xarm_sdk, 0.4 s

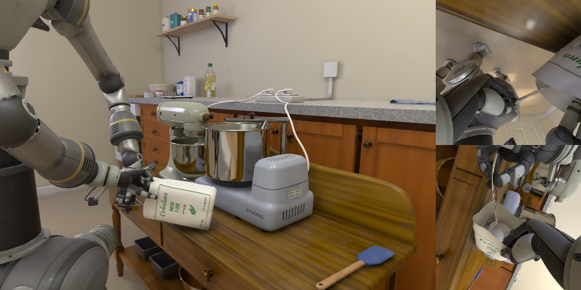R 383 147 111, 88 -21 -42, 24 97 1, 0, tips 13 33 104, 20 43 105, 5 44 105, -9 36 46, -18 35 43. L 275 185 66, 25 -97 0, 8 3 100, 0, tips 13 -35 104, 21 -43 105, 5 -45 105, -9 -36 47, -18 -36 43. Camera 661 -622 408, -12 98 -18, 99 12 -1
right.set_servo_cartesian([382.5, 147.3, 111.4, 178.7, 65.1, 165.1])
right.set_gripper_position(0)
right.move_thumb(12.9, 33.0, 103.8)
right.move_index(19.9, 43.2, 105.1)
right.move_middle(5.5, 44.3, 105.0)
right.move_ring(-8.9, 35.7, 46.1)
right.move_little(-18.1, 34.7, 42.5)
left.set_servo_cartesian([275.3, 184.9, 65.9, 89.8, 5.0, 14.4])
left.set_gripper_position(0)
left.move_thumb(12.8, -35.0, 104.2)
left.move_index(20.9, -43.4, 105.4)
left.move_middle(5.2, -45.0, 105.2)
left.move_ring(-8.7, -35.8, 47.0)
left.move_little(-18.4, -35.6, 42.6)

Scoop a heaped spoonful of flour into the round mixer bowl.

right.set_servo_cartesian([383.0, 146.9, 110.7, 179.1, 64.7, 165.2])
right.move_thumb(18.4, 49.1, 96.8)
right.move_index(17.6, 34.6, 101.3)
right.move_middle(4.7, 36.7, 101.6)
right.move_ring(-9.0, 35.8, 46.9)
right.move_little(-17.7, 34.7, 42.7)
left.set_servo_cartesian([246.3, 184.7, 69.1, 88.5, 0.6, 14.7])
left.move_thumb(16.8, -55.0, 95.2)
left.move_index(16.0, -28.8, 97.6)
left.move_middle(4.2, -37.0, 101.2)
left.move_ring(-9.0, -35.2, 46.8)
left.move_little(-18.0, -35.1, 43.0)
